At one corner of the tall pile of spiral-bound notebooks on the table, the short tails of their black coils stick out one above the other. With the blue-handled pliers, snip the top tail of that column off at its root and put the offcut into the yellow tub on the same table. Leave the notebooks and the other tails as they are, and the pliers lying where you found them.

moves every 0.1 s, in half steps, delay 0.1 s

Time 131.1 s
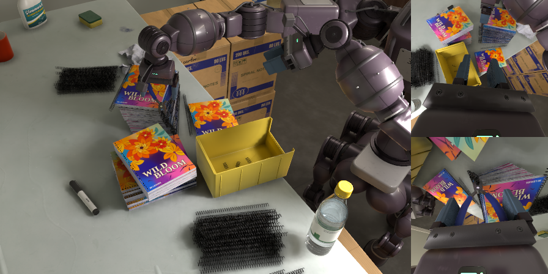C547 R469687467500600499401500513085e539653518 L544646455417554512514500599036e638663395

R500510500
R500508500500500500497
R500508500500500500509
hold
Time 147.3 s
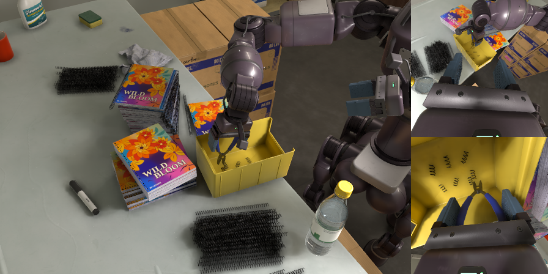C547 R520710436479597492408478468075e540668526 L589646419414540531535503594064e681682360

R500490500500500500490 L492498502497504507500
R500488500500500500490 L490498502496504509500
R502488500500500500490 L488496503492504512500
R504482501500500500490 L486496503493504514500
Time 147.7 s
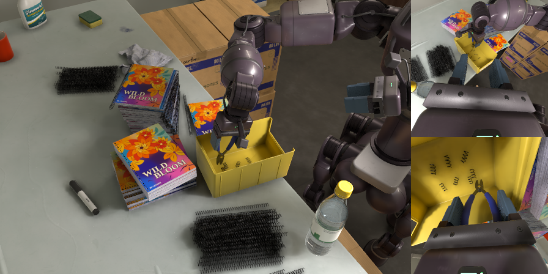C547 R520708436479597492408478468072e540668526 L588646419413537532537508593040e681682360

R507468503500504500490 L486496503493506514500
R509452504498508500490 L484496503493506514500
R515434505496516499490e497468505 L484496503491506514500
R520420506495522497490e497464503 L485496505491506514500
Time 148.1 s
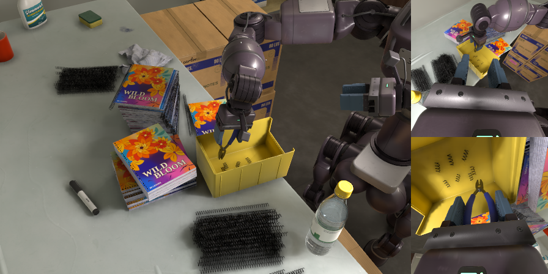C547 R521701436479597492407477471058e540665526 L584645420411530533539516590040e680684361

R522414505494528493490e496464499 L486496503493506514500
R522420505493532487490 L486498503493504514500
R519434504492532481490 L484498502493504514500
R517446502491528477490 L484494503493506514500
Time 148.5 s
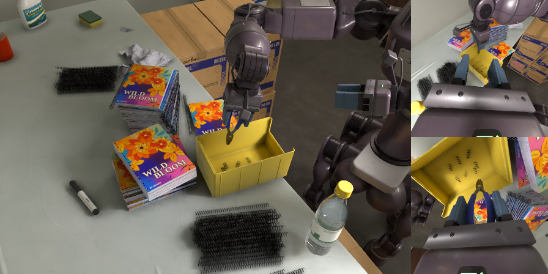C547 R526683437485598491401485495047e539657526 L581644421409522535540527587040e679686362

R517458502492524471490 L486494503493506514500
R515466501491522469490 L486496503493506514500
R514470499491522467490 L484498503493506514500
R516470498491522467500 L485496505491506514500
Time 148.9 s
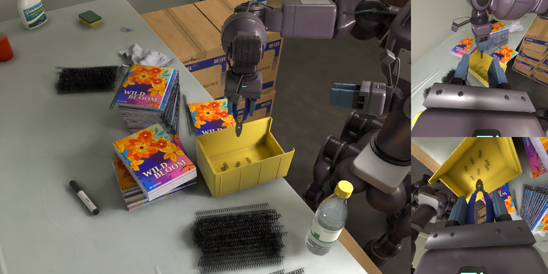C547 R529676438501599487401503510047e539656526 L578643421409516538541534584040e679686363

R516468498491522467500 L487496505491506514500
R514468499491522467500 L486496503493504514500
R514468499493522467500 L486496503493504514500
R513468501495522466500 L486496503493506514500
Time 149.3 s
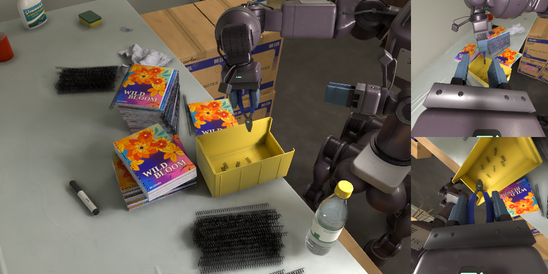C547 R532669438522595479407527525047e539657527 L575642422409509540540543581040e678687363

R513466501496520464500 L486494503493506514500
R513466501496518464500 L486496503493506514500
R513468501498516464500 L484496503493506514500
R513468501498518464500 L486496501493504514500
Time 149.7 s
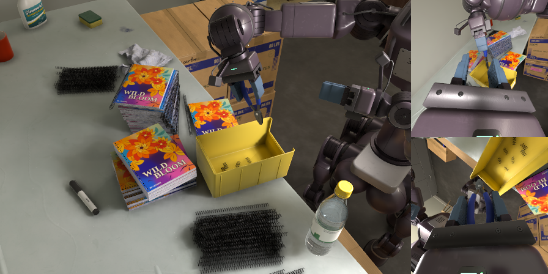C547 R535662438544585472423552537047e539658527 L572641423410501544538553576040e677686364

R513466501498518464500 L486496503491506514500
R511464504498518464500 L487496505491506514500
R509464504500516463500 L486496503493506514500
R509466502500516463500e502500508 L487498505493506514500
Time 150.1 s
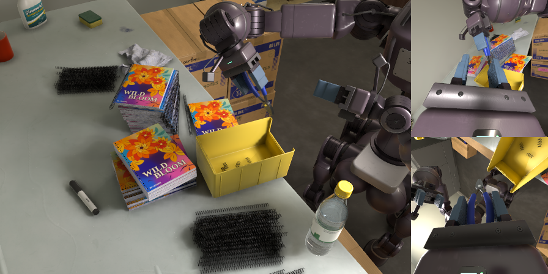C547 R537655438559573465442568544047e539659527 L569640424412496547536560571040e677685363

R507466503500514463500 L486496503493506514500
R506464507502512461500 L486494503493506514500
R506464509503510460500 L486496503493504514500
R504464507503508460500 L486498501491504514500
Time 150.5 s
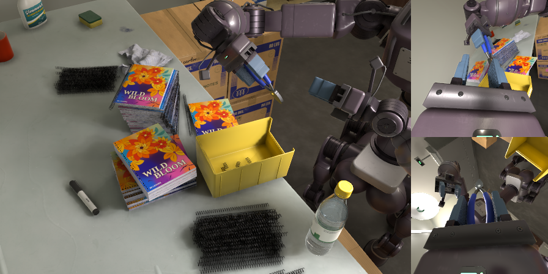C547 R539648440573555460467580550047e539660529 L567639425415490552532567567040e676681362

R502462510503506460500 L486496503491506514500
R502462510503506460500 L488494503493506514500e497454484
R502464510503506460500 L488496503493506514500e494470493
R500466508503506460500 L486498501493504514500e490490502
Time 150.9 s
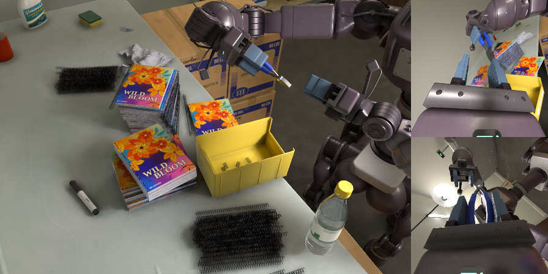C547 R539640442584535457493584554047e540662529 L564639426418484555528574561040e675673360

R500466508504506464500e503528497 L486496503492504512500e483520516
R502470510504506470500e504538491 L489498507494504510500
R501480506501504477500e504536491 L492500502495504507500
R498488502501502485500e503522493 L496498499497502507500
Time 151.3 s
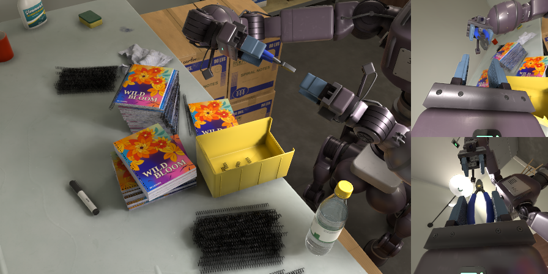C547 R539634443588516454515581556047e540667529 L561638426421481559523579557040e672677363

R500492502500500492500e503512493
L500498502
hold
hold
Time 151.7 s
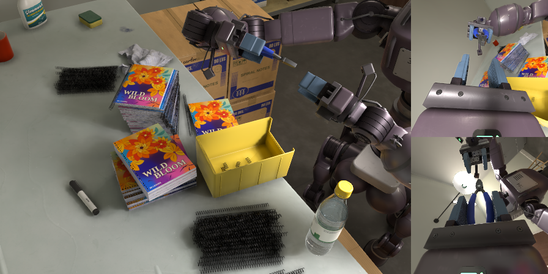C547 R540632444588511454519581556047e541670528 L561638426422479559522580556040e671681365

R500502498
hold
R502498500
hold
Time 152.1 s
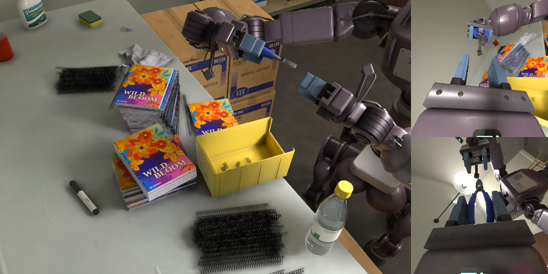C547 R539633443588511454519580556047e541670528 L561638426422479559522580556040e671681365

hold
hold
L497498505
L492494512
L486490521498498500500
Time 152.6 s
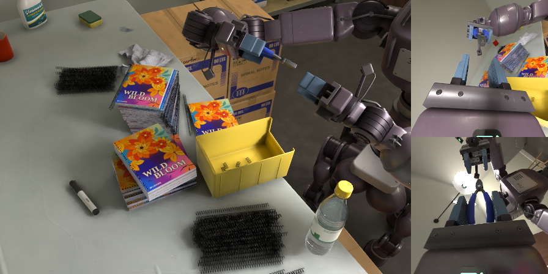C547 R540633443588511454519580556047e541670528 L561638427422479559522580556040e671681365

L484486528
L479482535498498500500e480402484
L477482536500498498500e480362484
L474482528498496500500e480372494
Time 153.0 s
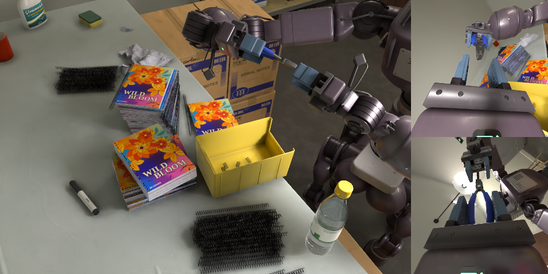C547 R540633443588511454519580556047e541670528 L557635433422480559521580556040e667670364

L473488525498496500500e476424512
L474494520e475466516
L477494515e479484515
L484496512e484494512
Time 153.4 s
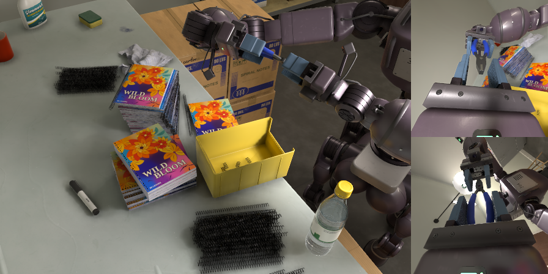C547 R539633443588511454519580556047e541670528 L551633438420481557520580556040e663652365

R502496502 L490494510e490498508
Le495500505
hold
hold
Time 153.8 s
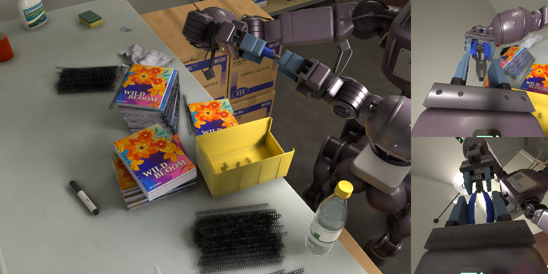C547 R540633443588511454519581556047e541670528 L549632440420481557521581555040e660651367

L502500502500500500460
L500500500
hold
hold
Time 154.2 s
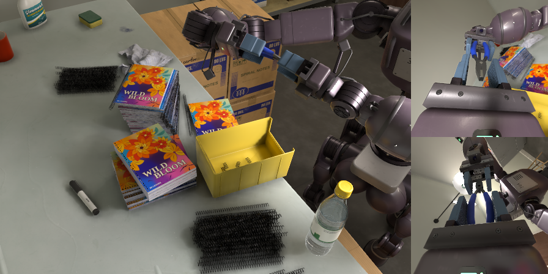C547 R540633443588511454519581556047e541670528 L549632440420481557521581556040e660651367

hold
hold
hold
hold
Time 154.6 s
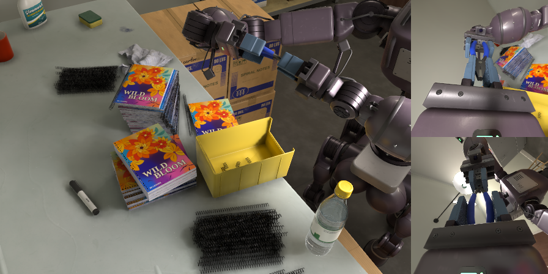C547 R540633443588511454519581556047e541670528 L549633440420481558521580556018e660651367

hold
hold
R500502502502500502521
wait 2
R500502500
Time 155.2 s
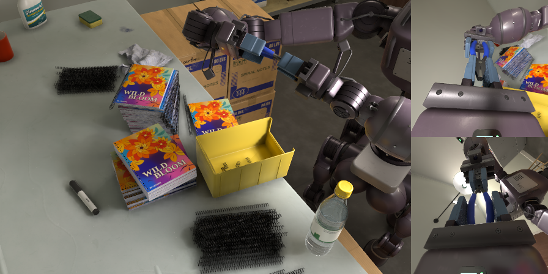C547 R540633443588511454519581556047e541670528 L549633440421481558521580556017e660652367

hold
R500498500500500500500
R500500500500502500500
R500500500501504504500e500504502
